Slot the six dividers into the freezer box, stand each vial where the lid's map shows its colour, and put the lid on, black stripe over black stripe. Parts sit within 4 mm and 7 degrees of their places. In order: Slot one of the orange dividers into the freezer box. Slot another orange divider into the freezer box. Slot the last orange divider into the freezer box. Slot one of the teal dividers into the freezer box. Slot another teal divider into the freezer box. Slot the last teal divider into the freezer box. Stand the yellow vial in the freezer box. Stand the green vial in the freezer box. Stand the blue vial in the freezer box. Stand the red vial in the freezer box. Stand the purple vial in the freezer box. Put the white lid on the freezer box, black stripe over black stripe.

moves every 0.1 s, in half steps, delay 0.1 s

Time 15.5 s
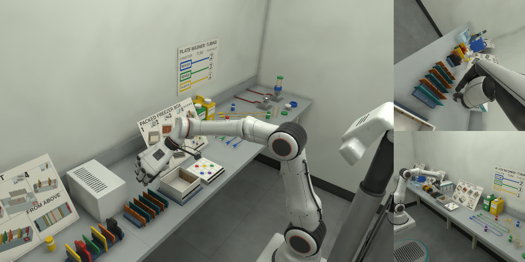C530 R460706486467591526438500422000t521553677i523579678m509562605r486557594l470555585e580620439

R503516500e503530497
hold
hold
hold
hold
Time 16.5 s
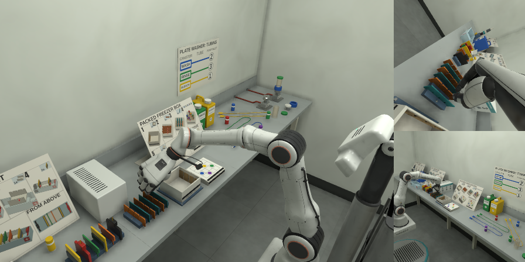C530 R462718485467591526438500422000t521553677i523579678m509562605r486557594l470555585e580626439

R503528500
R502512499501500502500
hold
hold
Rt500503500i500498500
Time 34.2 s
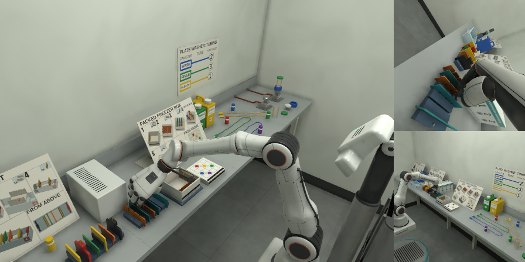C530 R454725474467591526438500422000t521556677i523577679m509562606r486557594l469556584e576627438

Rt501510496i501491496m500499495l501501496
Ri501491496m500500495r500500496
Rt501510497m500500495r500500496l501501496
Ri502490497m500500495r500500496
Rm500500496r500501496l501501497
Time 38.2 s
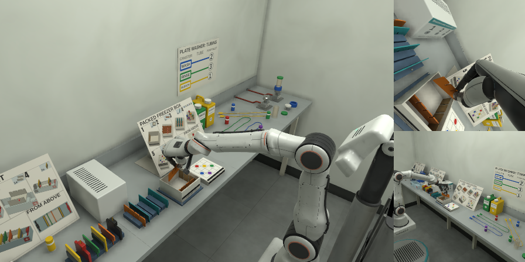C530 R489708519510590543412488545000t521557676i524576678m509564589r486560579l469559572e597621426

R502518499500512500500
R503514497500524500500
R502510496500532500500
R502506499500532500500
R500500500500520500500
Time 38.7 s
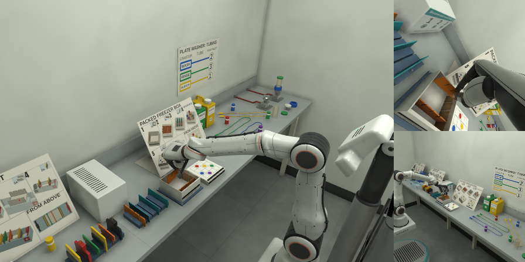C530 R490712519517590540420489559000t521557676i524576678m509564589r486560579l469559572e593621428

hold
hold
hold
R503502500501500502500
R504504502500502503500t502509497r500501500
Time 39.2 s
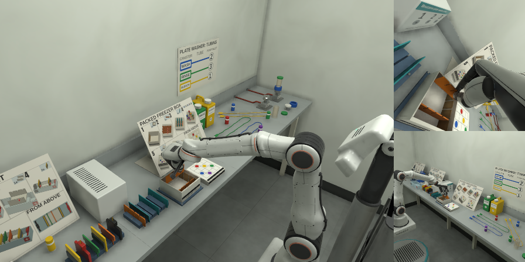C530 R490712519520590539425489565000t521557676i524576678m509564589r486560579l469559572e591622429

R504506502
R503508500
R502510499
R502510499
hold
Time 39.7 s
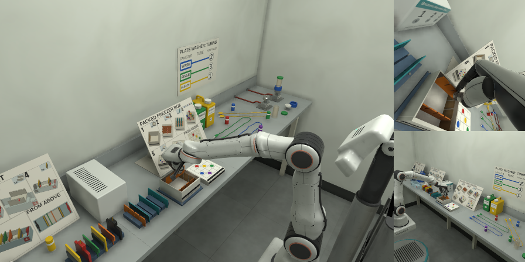C530 R490715519520590538426488566000t522557676i524576678m509564589r486561580l469559572e591622429

hold
hold
R501506502497498500500t502508498i501492497
R500516503494496500500t502507498i501493497
R501522502t502506499i501494498
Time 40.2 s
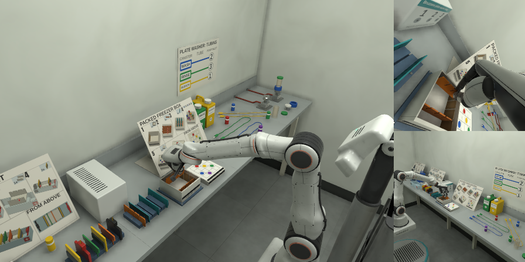C530 R490716519519590538425489566000t522557676i524576678m509564589r486561580l469559572e590622429

R503522500i500495498m500500501
R503520497501500502500t501505499m500500502r499500501l501500501
R503518500504500505500m500499503r500499502l501499502
R504518499509500511500
R507516496514500517500t502504499i501495499m500499502r500499502l501499502
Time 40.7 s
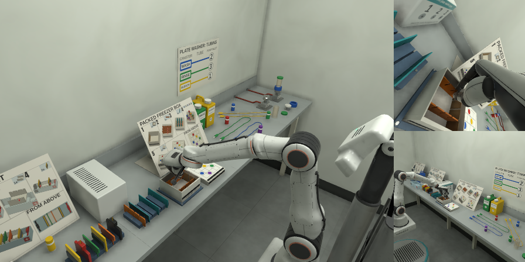C530 R490722519518591538425488565000t522557677i523577678m509564591r486561581l469559573e589622430

R508514494514500520500m500500502
R503512495510500515500m500500502r500500502
hold
R502500499503500503500m500500501r500500501l501500501
hold
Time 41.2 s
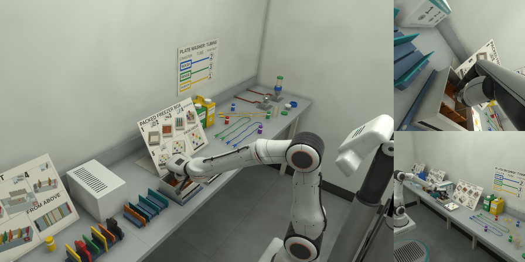C530 R490726519507588546427473563000t522557677i523577679m509563594r486560583l469558575e591622429

Rm500500501
Rt501503499i500496499
Rt500501500i500499500
R503500500t500499500i500501500m500500499
Rt500499500i500501500
Rt500498500i500502500
Rt501497500i500503500
Rt501496500i500504500
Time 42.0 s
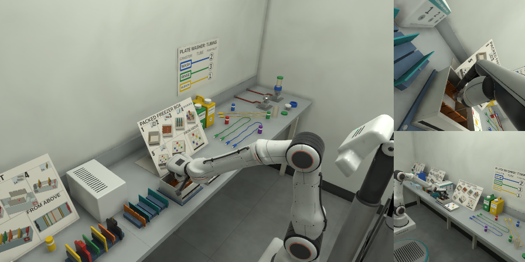C530 R490726519506588547428472563000t521555677i523579679m509563594r486560584l470558576e591622429

Rt500497500m500500502r500499501l500499501
Ri500501500m500498505r500499503l500499502
Rm500498506r500501505l500499502
Ri499500499m500498505r499501505l500500502
Rm500500503r500500503l500500502
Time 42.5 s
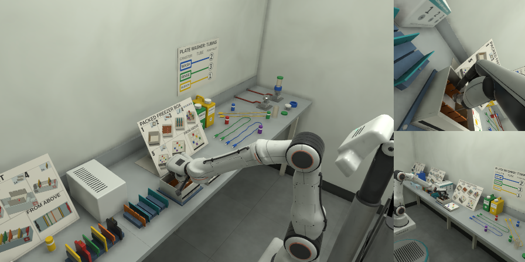C530 R490726519506588547428472563000t521552677i523582679m509561598r486559587l469557578e591622429

R504498499m500500503r500499503l500500502
R506496498m500500503l500500502
R507494496m500501503r500499502l501500502
R505490496r500499502l501500502
R503490497i500499500m499501502l501500502
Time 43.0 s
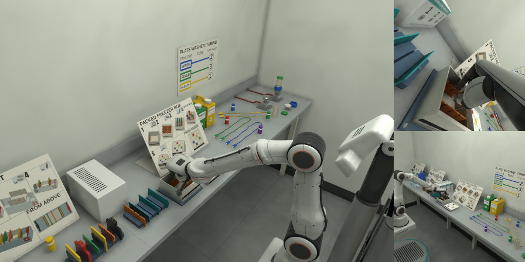C530 R491725518506588547428472563000t521552677i522582678m509561604r486559592l469557581e592621428

R502492499r500499502l500500502
Rr500499501l500499502
hold
Rl501499501
R503496500t500502500i500498500
R503476500t500504499i500497499m500500499r500500499
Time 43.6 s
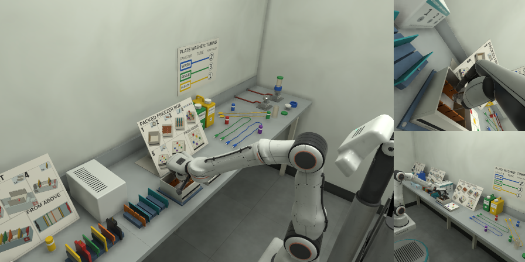C530 R491724518506588547428472563000t521552677i523582678m508562605r486557594l470555584e593621428

R502456499499498498500t501508498i501494498m500500496r500501496l500501497
R495452491495490494500t501510497i502491497m501500495r500500496l501500496
R486462483491480489500i501493498m500500495r500500496l501501496
R477474475488474486500t499496501i499505501m500500503r500500503l500499503
R473486468487472485500t499499501i499502501m500500502r500500502l500500502
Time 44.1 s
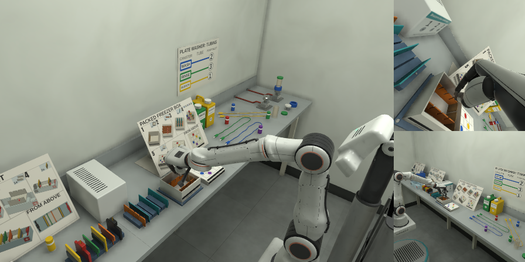C530 R489715515507590543420479556000t522558675i524576676m509562600r486557590l470556580e597621426

R472494466488472486500t499497501i499504501m500500505r500500504l500499504
R470496468487470487500t500502500i500498500m500500501r499500500l501500500
R470496468487470487500t500497501i500501501m500500502r500500501l500500501
R469498463487468487500
R468500462488466489500t500497500r500500501
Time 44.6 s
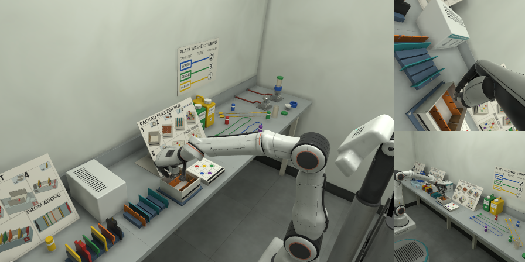C530 R481713506509593536406496534000t521555677i523579678m509562605r486557593l470555584e594621427

R467500460487466490500
R468500459487466490500
R468500459489466493500
R467500457491466495500
R467500457492464494500
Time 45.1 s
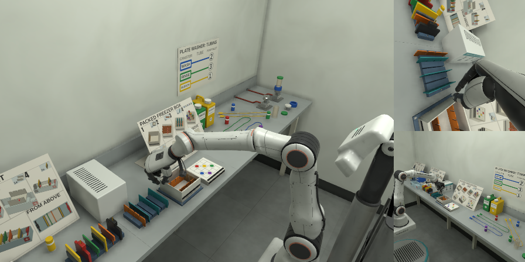C530 R471714495507595530400507502000t521553676i523580679m509562605r486557594l470555584e588622430

R468500456495464497500
R468500456494464500500
R470500458494464502500
R470502458498464504500
R471502456500464506500
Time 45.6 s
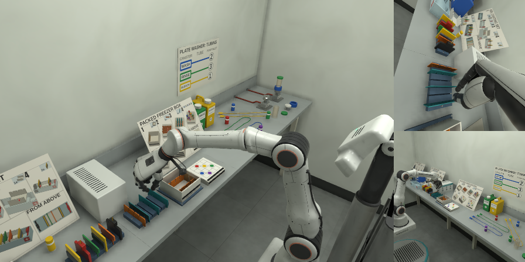C530 R461713483498596528406508468000t521553676i523580679m509562605r486557594l470555584e582624433

R471500456501466507500
R472500458502466509500
R472502458502466509500
R475504458503466510500
R475506461505466512500
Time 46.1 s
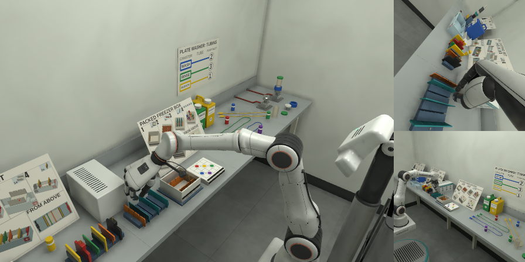C530 R452713471482594528421503439000t521553676i523580679m509562605r486557594l470555584e578626434

R479512466505468512500
R483516470506472510500
R490514482504482507500
R498506494501492504500
R503500500498498501500
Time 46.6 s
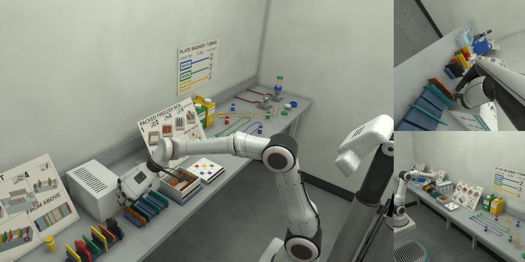C530 R445716464467591527437501422000t521553676i523580679m509562605r486557594l470555584e574627434

R504498499
hold
hold
R504512499
R504526499
R504530499
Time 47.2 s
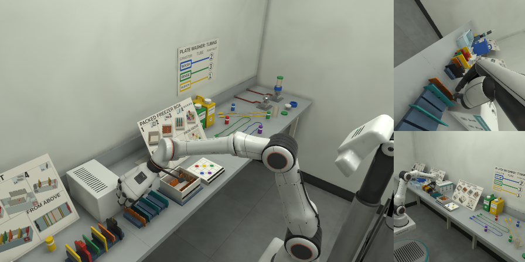C530 R446718464467591526438500422000t521553676i523580679m509562605r486557594l470555584e574627435

R503524500
R503520500
R503516500
R503508500
hold
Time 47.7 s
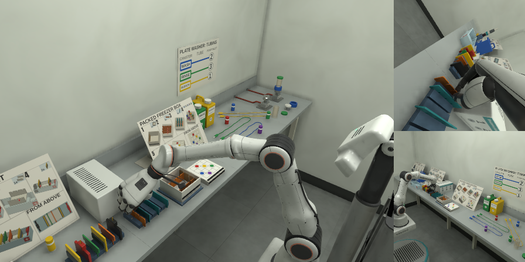C530 R446725464467591526438500422000t521553676i523580679m509562605r486557594l470555584e572628436

hold
Rt500502500i500496500
Rt500504500i500494500
Rt500504500
Rt500499500i500497499
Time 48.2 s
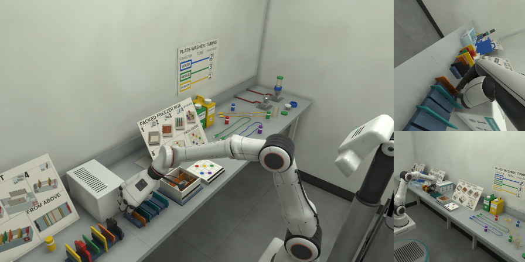C530 R446725464467591526438500422000t521555676i523578679m509562605r486557594l470555584e572628436

Rt501503499i501494498m500500499r500500499
Rt501508498i502491497m500500496r500500496l501501497
Rt501511496i502490496m500499495l501501496
Rm500500495r500500496
Rt501510497i502489497m500500495r500500496l501501496
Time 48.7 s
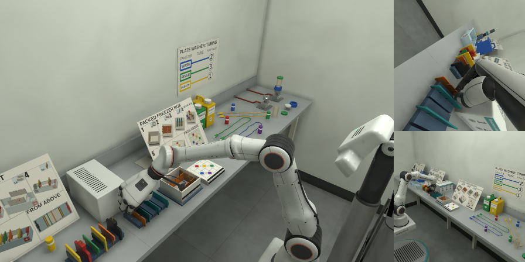C530 R446725464467591526438500422000t522556677i524575679m509562602r486557591l470556582e572628436

Ri501489497m500500496r500500496
Rm500500496r500501496l501501497
R503494500m500500496r500501496l500501497
R503474500
R503450500m500500496r500501496l500501497
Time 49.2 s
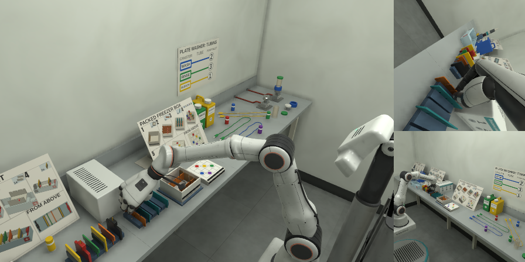C530 R446725464467591526438500422000t522555677i523575679m509562595r486558585l470558577e572628436

R504430502500506500500m500501496l500501497
R508426506498514501500
R518434519498524501500m500502498r499502498l500501498
R533452530497532503500
R542468541497534503500
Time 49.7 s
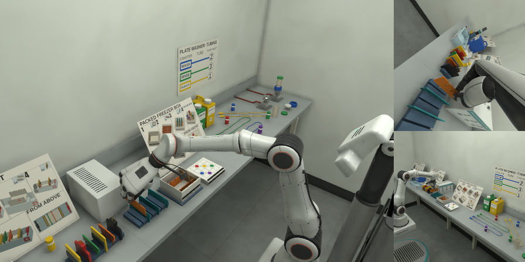C530 R448709466469591529430499429000t521555677i523574679m509563590r486559581l469559573e579625433

R547478547500536503500m500500499r500502499
R548488548500536503500
R549492545500536503500
R548496548500536503500
R548498548500536503500
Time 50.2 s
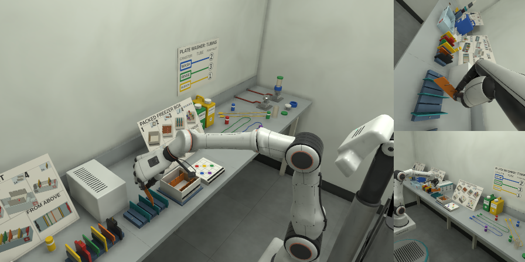C530 R460704478478591536410495456000t521555677i523574679m509564589r486561579l469560572e591622428

R548498548500536503500
R548498548500536503500
R547498547501536502500
R547500547501536502500
R548498551503536503500
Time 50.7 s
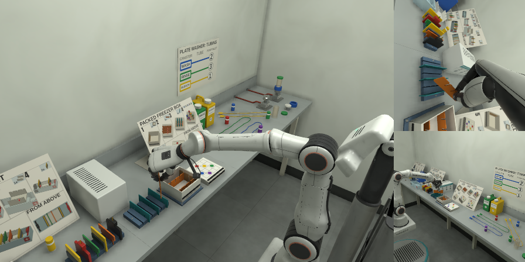C530 R473704491488591540401492488000t521555677i523574679m509564589r486561579l469560572e600620424

R548498551503536503500
R547498550501536502500
R547500550503536500500
R547500550503536500500
R547502550504536502500
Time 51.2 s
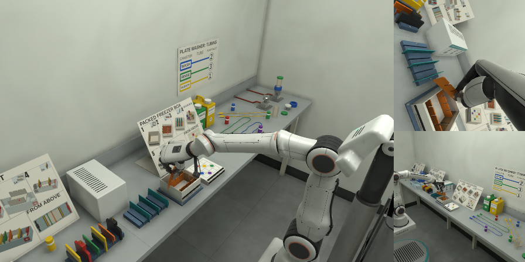C530 R486704505499591542403489522000t521555677i523574679m509564589r486561579l469560572e604620421

R540508542504532502500
R527514529503524500500
R514510517503514497500
hold
hold
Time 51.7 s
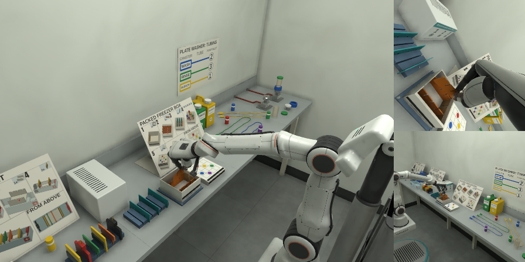C530 R495706514508591542412487545000t521555677i523574679m509564589r486561579l469560572e604620422

hold
R502504499500498494500
R502510499498498491500
R501516502
R501520502500502497500
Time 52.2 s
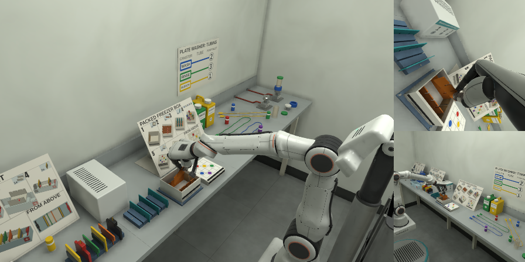C530 R496708514512590542411490545000t521555677i523574679m509564589r486561579l469560572e603620422

R503520500500512500500t502511497i502491497
R502514499500522500500
R502508499500530500500
R502506499500532500500
R502502499502522499500
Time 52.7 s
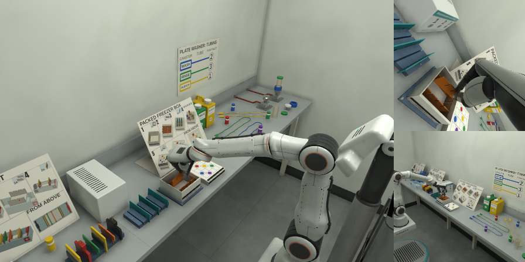C530 R496712514518590539419492557000t522556677i524575679m509564589r486561579l469560572e599620425

hold
hold
hold
R503502500501500504500
R504504502502500506500
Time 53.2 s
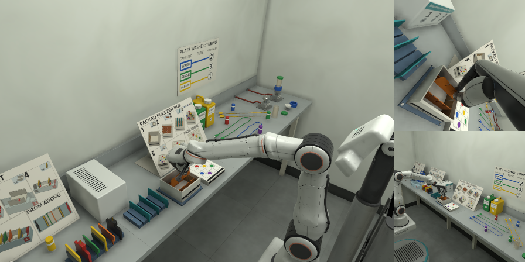C530 R496712514523590538425492565000t522556677i524575679m509564589r486561579l469560572e596621425

R504506502
R501508502
R501510502
R503510500
hold
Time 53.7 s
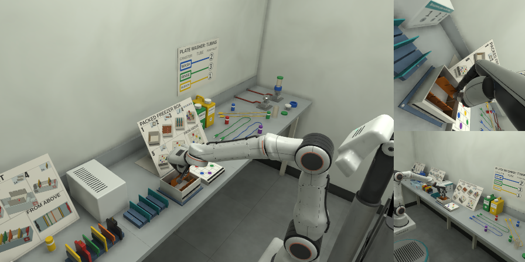C530 R496715514520590539425489565000t522556677i524575679m509564589r486561579l469560572e597621425

hold
R502498499498500501500
hold
hold
R501508502
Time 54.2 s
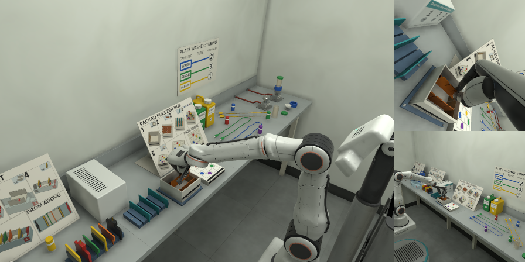C530 R496715514520590538425489565000t522556677i524575679m509564589r486561579l469560572e597621425

R501518502
R503524500
R503524500
R502524499
R502526499
